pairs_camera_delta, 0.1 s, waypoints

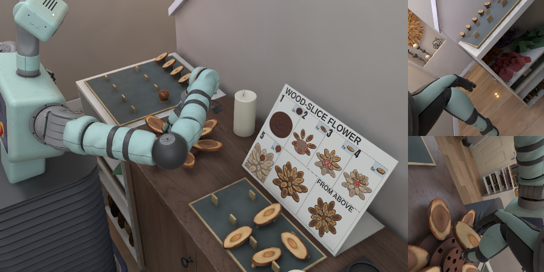R -85 -18 1437, -9 49 87, -81 47 -34, 38, tips 12 11 105, 18 62 105, 3 62 105. L -679 -213 1907, 2 78 62, -85 33 -40, 81, tips 13 10 103, 18 -89 104, 3 -90 105. Base. Camera 1816, -1 -78 -62

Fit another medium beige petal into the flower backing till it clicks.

R: position x=-30 y=-18 z=+22 rotation rx=+1.4 ry=-10.3 rz=-8.2 grip=-14 thumb thumb_x=+3 thumb_y=+29 thumb_z=-7 index index_x=-1 index_y=-19 index_z=-5 middle middle_x=+0 middle_y=-10 middle_z=-3 | L: position x=+0 y=+0 z=-1 rotation rx=+0.1 ry=-0.2 rz=+0.2 thumb thumb_x=+0 thumb_y=+0 thumb_z=+0 | base forward=+0 left=-1 turn_left=+0.0
